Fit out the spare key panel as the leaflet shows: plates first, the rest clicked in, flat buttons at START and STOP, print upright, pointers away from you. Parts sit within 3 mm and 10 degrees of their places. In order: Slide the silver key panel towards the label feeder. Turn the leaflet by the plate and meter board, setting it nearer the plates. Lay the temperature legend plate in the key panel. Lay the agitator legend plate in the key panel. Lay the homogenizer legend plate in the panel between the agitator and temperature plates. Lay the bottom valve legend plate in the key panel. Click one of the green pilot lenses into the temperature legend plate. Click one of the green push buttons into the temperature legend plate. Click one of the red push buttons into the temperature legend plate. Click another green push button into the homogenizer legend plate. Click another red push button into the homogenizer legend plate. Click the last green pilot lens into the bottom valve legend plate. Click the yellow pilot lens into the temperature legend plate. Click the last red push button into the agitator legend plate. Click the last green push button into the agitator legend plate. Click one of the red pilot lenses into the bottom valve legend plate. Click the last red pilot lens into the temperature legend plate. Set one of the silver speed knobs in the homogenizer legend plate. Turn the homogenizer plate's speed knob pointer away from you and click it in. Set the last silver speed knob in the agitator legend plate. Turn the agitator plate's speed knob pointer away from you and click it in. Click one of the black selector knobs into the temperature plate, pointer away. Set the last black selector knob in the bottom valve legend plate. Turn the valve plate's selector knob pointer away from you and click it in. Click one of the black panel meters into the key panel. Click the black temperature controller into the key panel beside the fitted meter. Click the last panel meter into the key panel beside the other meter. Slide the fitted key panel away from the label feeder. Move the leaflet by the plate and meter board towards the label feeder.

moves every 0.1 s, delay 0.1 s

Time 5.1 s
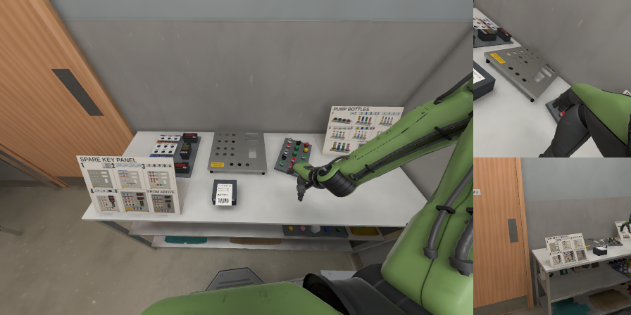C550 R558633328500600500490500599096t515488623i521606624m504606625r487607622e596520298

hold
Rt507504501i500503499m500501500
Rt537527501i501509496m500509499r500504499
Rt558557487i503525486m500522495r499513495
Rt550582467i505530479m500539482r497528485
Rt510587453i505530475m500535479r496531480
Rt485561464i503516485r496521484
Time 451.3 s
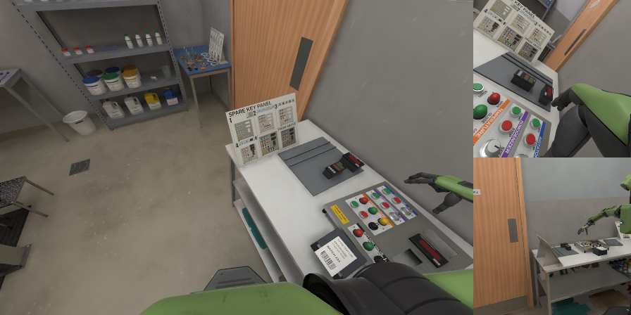C550 R672631322501598520480481596096t515488623i524605624m507606625r490540566e627559251

R492500541512517500500
R490502537512517500500
R488505534512517500500
R486507530511517500500
R485508526510517500500
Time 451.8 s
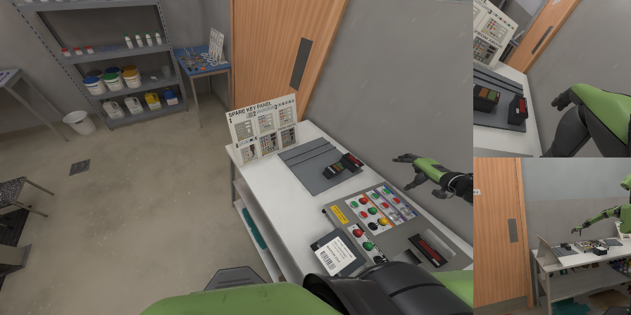C550 R668631341508593537506463593096t515488623i524605624m507606625r490540566e626563249

R485508523509518500500
R484508521508518500500
R483508518506519501500
R482508517504519502500
R482509515502519502500
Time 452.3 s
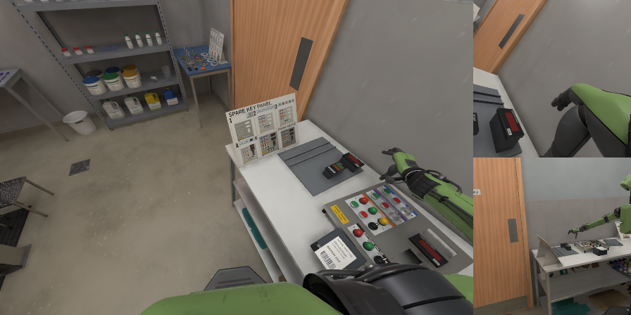C550 R660635354521587545535450579096t515488623i524605624m507606625r490540566e623579247

R481509514500519503500
R480509514498519505500
R479508513496518506500
R477508512494517508500
R476508511493516509500
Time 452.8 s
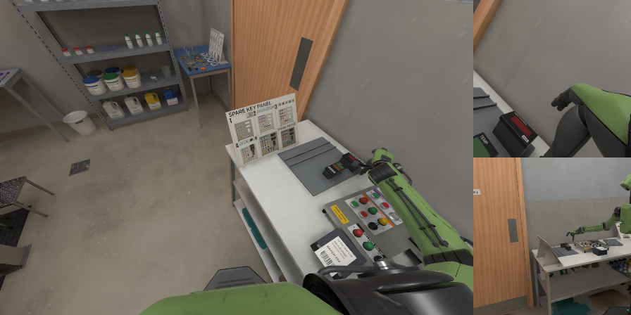C550 R649640361528590534566456561096t515488623i524605624m507606625r490540566e609601258

R474508511491514510500
R473507510490513511500
R472507509490512512500
R473506508490510512500
R475506507490508511500
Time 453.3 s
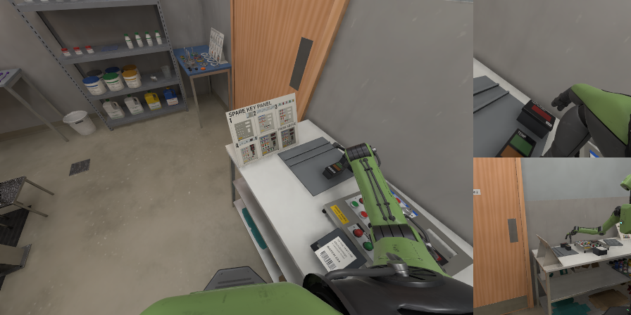C550 R634645366515598513586481548096t515488623i524605624m507606625r490540566e595608275

R479508505491506510500
R485512503493504507500
R491514501496502505500
R496510500498501503500
hold
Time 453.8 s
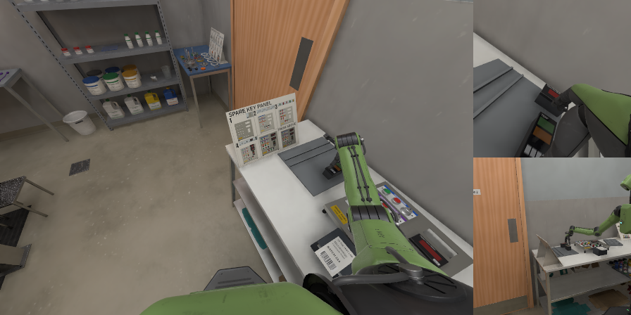C550 R625650367501600499591499542096t515488623i524605624m507606625r490540566e589607284

hold
hold
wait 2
R501502499
R503505498501501500500
R503509498
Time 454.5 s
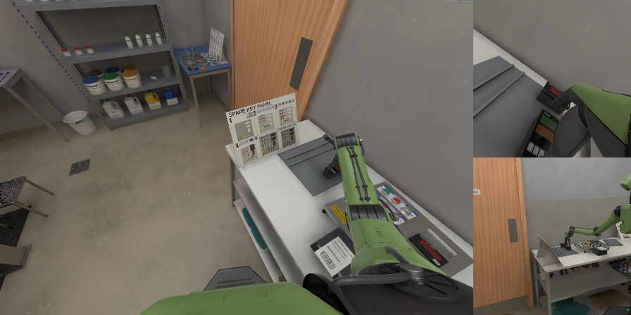C550 R626651367501600499591499541096t515488623i524605624m507606625r490540566e589607284

R501511499500499500500
R499511500
R499510500500499500500t500509502i500496501m500496500
R500508500t500510502i500495501m500495500
R500505500i500494501
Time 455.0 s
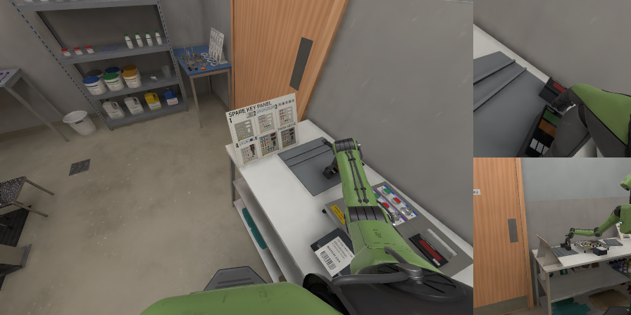C550 R626657367501600500591500542096t515492624i524603625m507604625r490540566e588608283

R500502500500500500500t500501500i500498500m500495500
Ri499500500m500495500
Rt500508501i500496501m500497500r500500499
Rt501518503i500492502m500494501r500500497
Rt501525502i500488502m500491501
